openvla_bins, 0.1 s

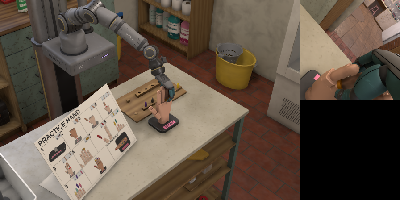R 75 -15 1748, -5 79 61, 67 48 -57, 28, tips 13 18 105, 18 59 106, 3 59 106. Base. Camera 1251, 0 -77 -63

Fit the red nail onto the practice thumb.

128 128 128 128 128 128 94 128 129 128 128 128 128 128 128 128 128 128 128
